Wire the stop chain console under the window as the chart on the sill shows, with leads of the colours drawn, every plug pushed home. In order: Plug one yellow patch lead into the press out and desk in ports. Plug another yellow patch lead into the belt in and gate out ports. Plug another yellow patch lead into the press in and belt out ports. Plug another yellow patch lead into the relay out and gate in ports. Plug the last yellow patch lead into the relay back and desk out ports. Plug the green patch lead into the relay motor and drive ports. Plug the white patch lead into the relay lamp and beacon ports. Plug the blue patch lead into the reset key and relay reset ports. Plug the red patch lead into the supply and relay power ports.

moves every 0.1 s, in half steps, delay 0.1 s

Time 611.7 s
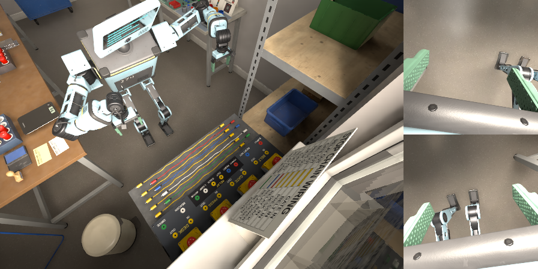C560 R404716385500600500417500444110e335694371 L531716503501600500417500444110e503663575

hold
R500496500 L500496500
R500484500e499486502 L500486500e497478501
R500470500e499472504 L500472500e496460501
R500458500e499460504 L500458500e496452501
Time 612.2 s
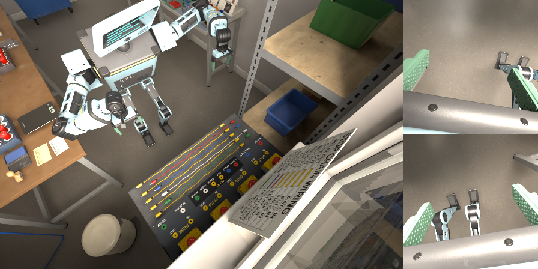C560 R404714385500600500417500444110e335693371 L531713503501600500417500444110e502662575

R499452502500500500500e501458504 L500450500e497458501
R500450500498500499500e501456504 L500450500498500499500e497460501
R500460500e499460504 L500460500e499464502
R500462500e499462504 L500462500e500466500
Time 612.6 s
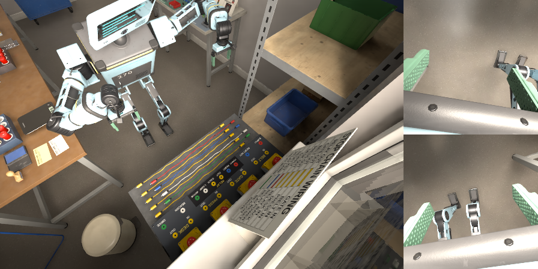C560 R404703385501600500417500444110e335684372 L531703503501600499417500444110e502652575

R500464500e501464504 L500464500e502468501
R500460500e498462506 L500462500e502466501
R501456498e498456506 L500456500e502464501
R500456500e498456506 L500456500e502464501
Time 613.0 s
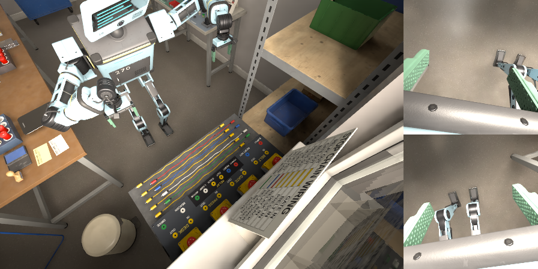C560 R404695385501600500417500444110e335676373 L531694503501600499417500444110e502645576

R500460500e498458506 L500460500e502466501
R500460500e498460506 L500460500e502468501
R500462500e497462508 L500462500e502470501
R500462500e497462508 L500462500e504470501
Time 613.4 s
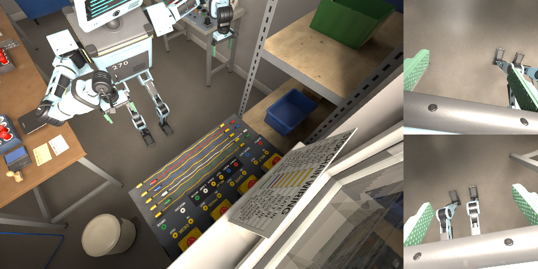C560 R404686385501600500417500444110e335666374 L531685503501600499417500444110e502637576

R500464500e497462509 L500466500e504470499
R500478500e494468511 L500476500502500501500e506476500
R500492500502500501500e495482509 Le505486497
R500502500 L500500500
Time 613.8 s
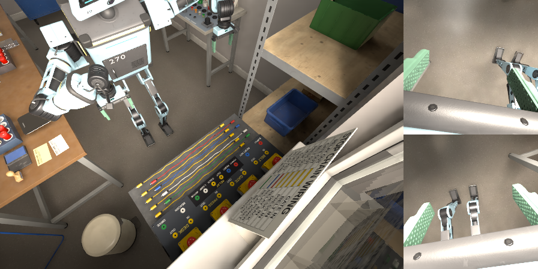C560 R404679385500600500417500444110e334659376 L531679503501600499417500444110e503631576

hold
hold
hold
hold
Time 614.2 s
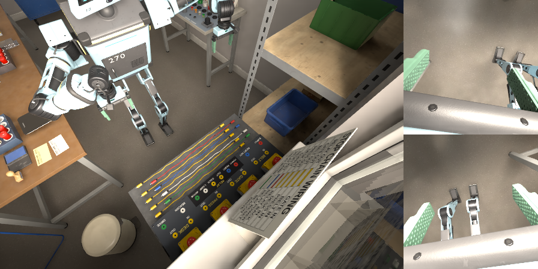C560 R404680385500600501417501444110e334658377 L531680503501600500417500444110e504631576

B501499501
B505496504
B510492508
B515487512
B520483516
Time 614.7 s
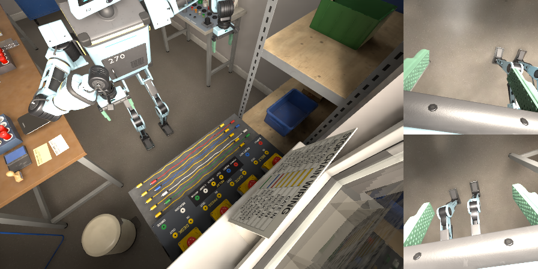C560 R405680384500600500418500443110e335658373 L530679503501600499418500443110e503631575

B525480520
L501500498 B529477524
B532474527
B536471529
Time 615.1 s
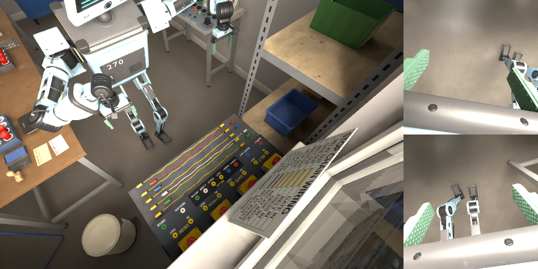C560 R411680372500600500422500438110e342658358 L529679499501600499421500438110e497631569

B539469531
B542466534
B544465536
B545464537
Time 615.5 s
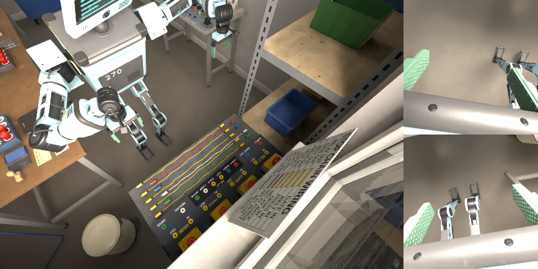C560 R422680355500600500428500431110e354658335 L528680492501600499428500431110e490631559

B545464537
B546463537
B546463538
B546464537
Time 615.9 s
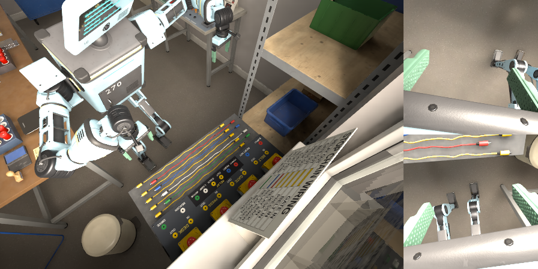C560 R437680336500600501436500423110e372658308 L527679484501600500436500423110e482631546

B545465536
B542466534
B539468533
B537471530
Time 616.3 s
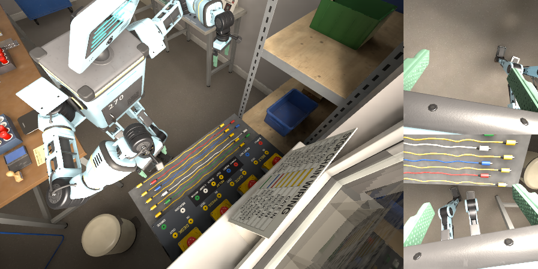C560 R454680318500600501445501417110e393658284 L528680476501600500444500417110e475631533

B534473527
B530476525
B525479521
B521483517
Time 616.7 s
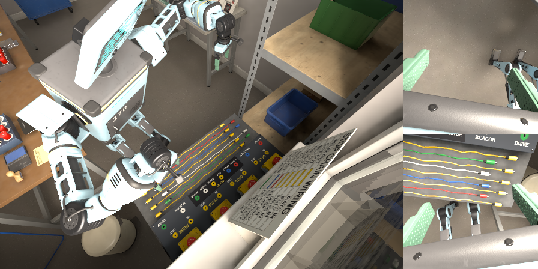C560 R469680307500600501452501412110e410658268 L529680470501600500452500412110e471631522

B517486514
B511490510
B506494505
hold
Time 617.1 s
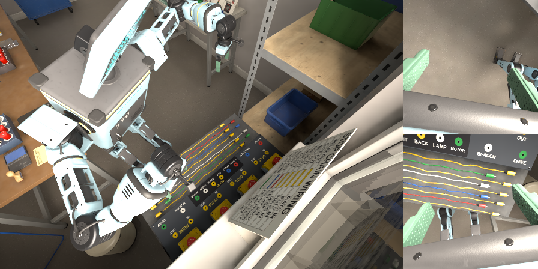C560 R476680301500600501456501410110e419658260 L529680466501600500455500410110e470631517

hold
hold
hold
hold
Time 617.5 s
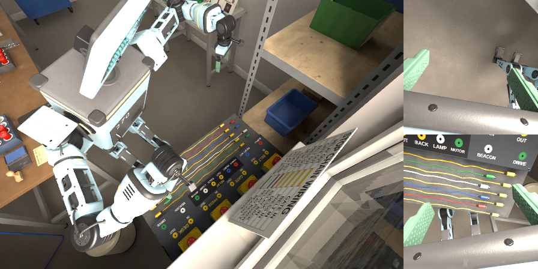C560 R476680301500600501456500410110e420658259 L529680467501600500456500410110e470631516

hold
hold
hold
L498502499
L496504494497502503500
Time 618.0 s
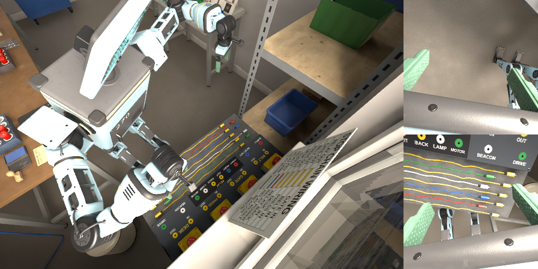C560 R476680301500600501456501410110e420658259 L529680466501600500456500410110e470631516

L487510487496504507500
L482516479492506510500e508522501
L473522472489510515500e513532498
L466524463487512519500e516536497
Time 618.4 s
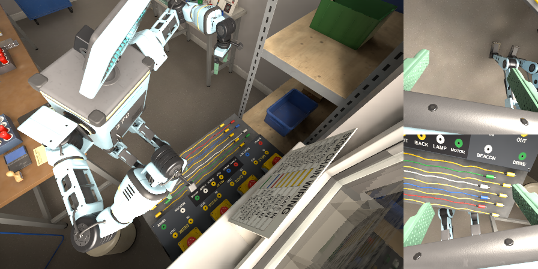C560 R476680301500600501456501410110e420658259 L526682463495600496453494412110e470633516

L458526454484516522500e518542496
L451524446481520525500
L444522439480524529500
L437522435479528531500
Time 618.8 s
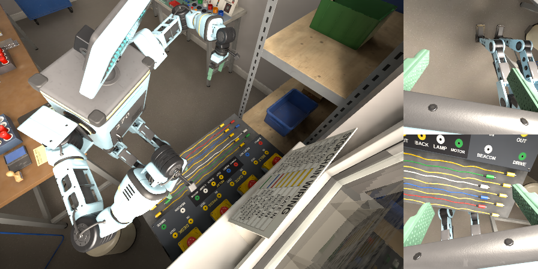C560 R476680301500600501456501410110e420658259 L516687453477596485444474421110e474641515

L437514430477534530500e535558478
L434508425477538530500e542560468
L435504422477542526500e547556459
L439502423479546520500e549550453
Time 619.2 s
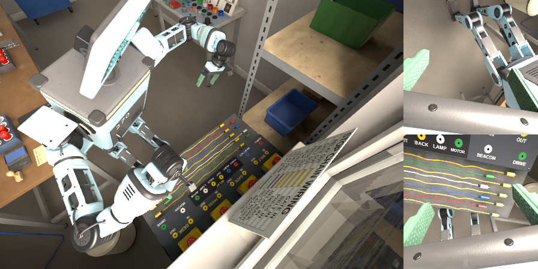C560 R476680301500600501456500410110e420658259 L502690438452585480435450443110e482653510

L451500425482546509500e551544447
L465502427486542497500e553530442
L479506430487538487500e551514441
L490508429489534477500e549500442
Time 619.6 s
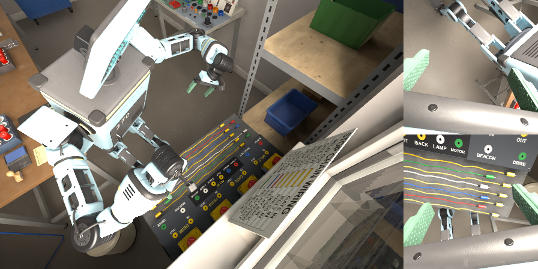C560 R476680301500600501456500410110e420658259 L493691422443581488423442473110e493663499

L501508433491532470500e547490442
L508508437493530464500e543482441
L513508443494530462500e539470447
L518504447494532460500e536458449
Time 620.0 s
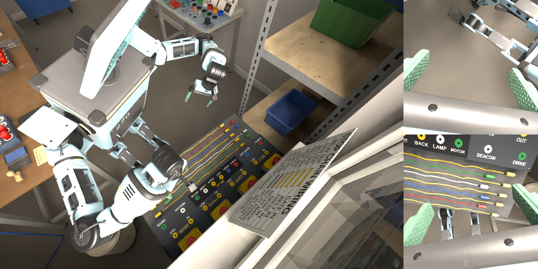C560 R476680301500600501456500410110e420658259 L493693408461592495408461497110e503661486

L519502456499534460500e532456447
L519498462503536461500e528450448
L518498472506536462500e523446451
L518496483510536463500e518440453
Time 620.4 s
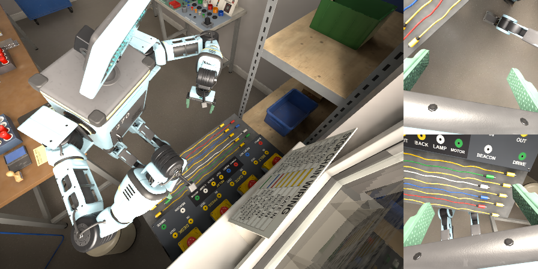C560 R476680301500600501456500410110e420658259 L497693398489599502403489522110e510652474

L517494493516536465500e513438454
L518492502521536469500e509436454
L520490511525534470500e504436457
L520488517528530473500e500434462
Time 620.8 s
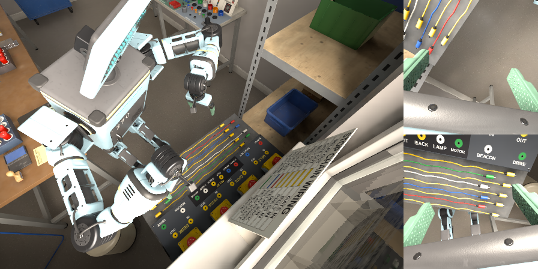C560 R476680301500600501456500410110e420658259 L501692397516598514412507547110e513638464

L522484524530526474500e497436463
L522482528533524477500e492438466
L523480531532522479500e489438471
L523478531530516480500e487446475
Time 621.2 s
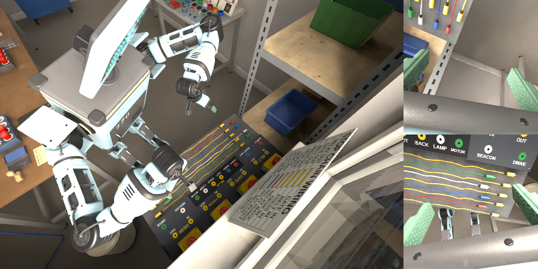C560 R476680301500600501456500410110e420658259 L506689403538588530425509566110e512625457

L522474530527514482500e484448478
L520474530527512484500e485456480
L518476527523508487500e486462485
L518478523518506489500e484464486
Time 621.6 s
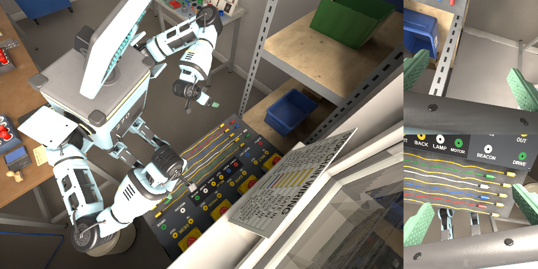C560 R476680301500600501456500410110e420658259 L510683409552574542433505574110e509614452

L515480520516504491500e487472489
L509484516513504492500e491482491
L507488511510502495500e494486494
L504492506506502496500e496490494
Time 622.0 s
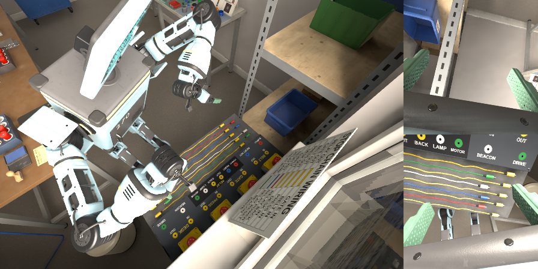C560 R476680301500600501456500410110e420658259 L513679413558566548436500577110e506608450

hold
hold
R484514505499496504460e491496495 L503516497500500500460
R466530512499488510460e483490488 L504534493500500500460
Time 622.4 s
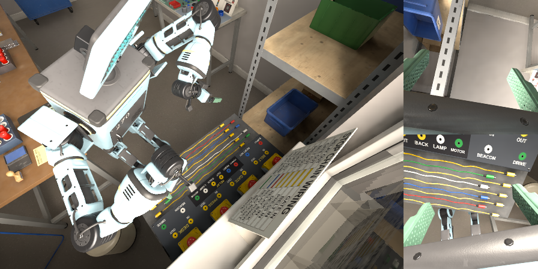C560 R476680301500600501456500410110e420658259 L514679413559564549436500577108e506607449

R454540516499480516460e485484489 L507546492500500500460
R451544520497474520500e491480491 L508552490500500500460
R449546519496472524500e496476494 L509554491500500500460
R447548520498472525500e499478497 L508554490499500502463
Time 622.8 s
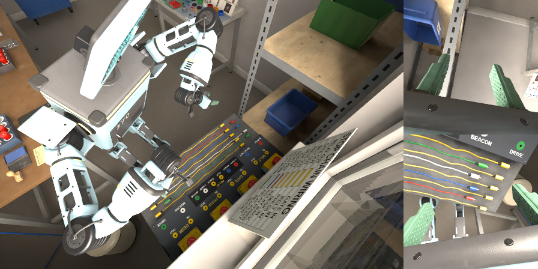C560 R466689305487599497471494404109e417655257 L515689412559564549436500577050e509612444

R447546520498472525460e504478501 L508552490
R445546520498472525460e511478506 L508554490
R447546520498472525460e515478507 L509554491
R448546518498472525460e520480511 L509554491
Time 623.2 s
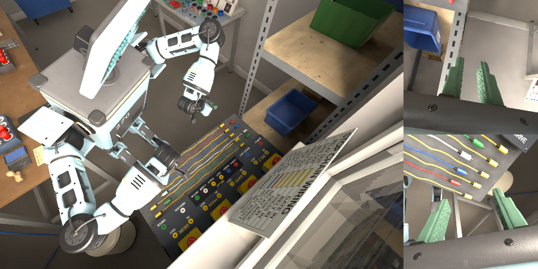C560 R455700309471595491494488401053e418650257 L517701409559564549436499577020e512619439

R448546518498472525500e528480518 L508554488
R449546521496470524500e535482522 L508554488
R447546520496470524500e539492528 L508554490
R448546518498472525500e535512527 L509552491
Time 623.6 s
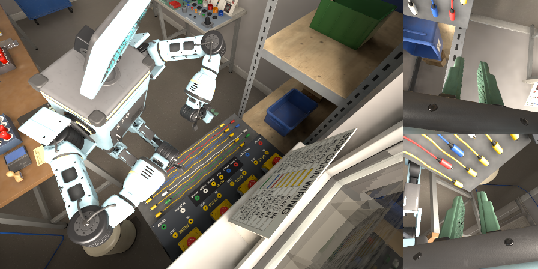C560 R443710313457588480518487402020e424646261 L519712407559564549436500577020e514628433

R451550520498472525500e539522530 L508554490
R454554518498472525500e544520538 L508554488
R459558516496472524500e545528542 L508554490
R464560513496472524500 L508552490
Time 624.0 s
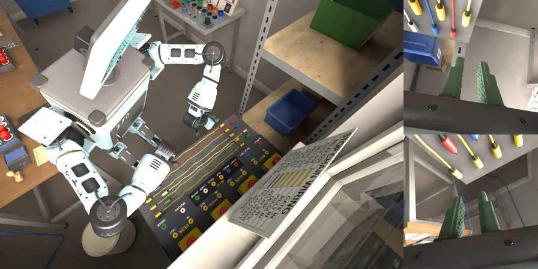C560 R433721317447578469540490409020e432649267 L521724405559564549436500577020e515636429

R466564514498472525500 L508554490
R471564511499472523500 L508552490e501548492
R478556508498476518500 L507546492e501552503
R485542506497482514500 L506534494e501540504
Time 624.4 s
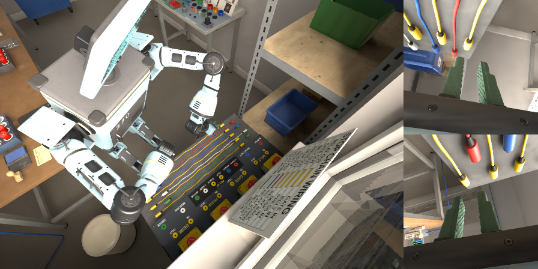C560 R426735319442568455559497419020e440661277 L523736403558564549436499577020e515645425

R492524504499490508500 L503518497498500499500
L501506498
hold
hold
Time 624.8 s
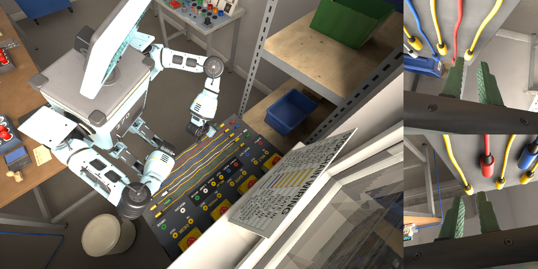C560 R425739320441564451564500423020e442666281 L523739402559565549436500577020e515651426

R485506493 L514502509500502500500
R471512486 L528506518e505506529
R466516480500502500500 L533512521500502500500e505520542
R471518480 L530516523e504526544
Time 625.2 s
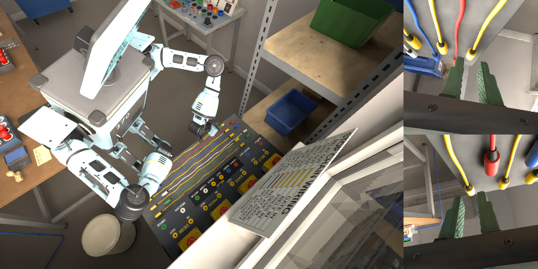C560 R421741318441564451564500423020e441667280 L527740404559564549436500577020e515651428

R480518485 L520518517e502526532
R489518490 L509518509e499524516
R497514497 L503514503e498516506
R500512500 L502512501
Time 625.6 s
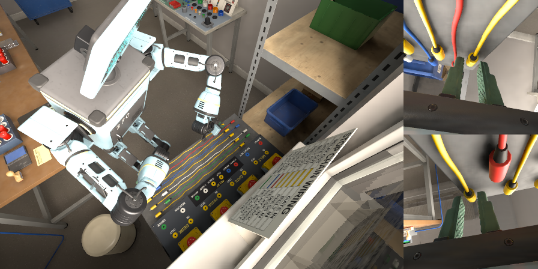C560 R417744315441564452563500422020e438669277 L531744408559564548437500578020e516656435

hold
hold
R500502500500500500480 L501500498500500500480
hold
